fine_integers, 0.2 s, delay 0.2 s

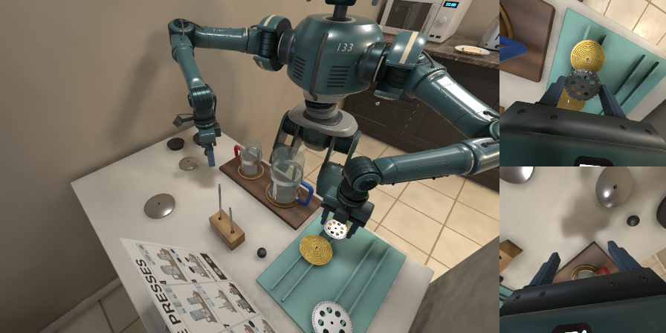R 431 -230 910, 0 0 -100, -68 -73 0, 90. L 439 235 865, 1 0 -100, 4 100 0, 63. Base. Camera 862 226 1424, -61 -40 -68, -55 83 0
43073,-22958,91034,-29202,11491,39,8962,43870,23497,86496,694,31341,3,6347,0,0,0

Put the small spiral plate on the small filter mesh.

43049,-22943,91047,-29206,11492,42,8962,41497,23627,86024,701,31335,4,5881,5,-9,2
